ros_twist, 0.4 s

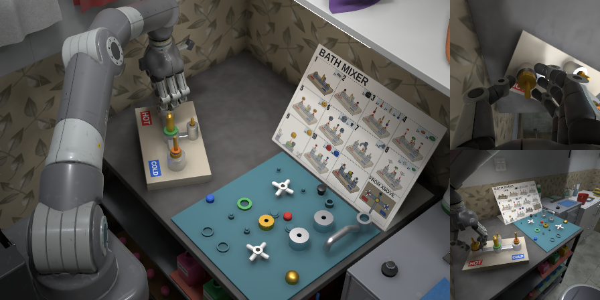R 621 490 99, 0 0 -100, -13 -99 0, 44, tips 0 -31 175, 30 26 177, 0 36 179, -30 26 177. Base. Camera -219 -719 1343, 47 53 -71, 75 -66 0

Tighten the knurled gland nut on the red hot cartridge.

twist: {linear: {x: -0.003, y: -0.004, z: -0.001}, angular: {x: 0.00, y: 0.00, z: 2.00}}
gripper: {position: 0.045}
thumb: {thumb_x: 0.000, thumb_y: -0.002, thumb_z: 0.000}
index: {index_x: 0.000, index_y: 0.003, index_z: 0.000}
middle: {middle_x: 0.000, middle_y: -0.009, middle_z: -0.001}
ring: {ring_x: 0.000, ring_y: 0.006, ring_z: 0.002}
cmd_vel: {linear: {x: 0.000, y: 0.000}, angular: {z: 0.000}}
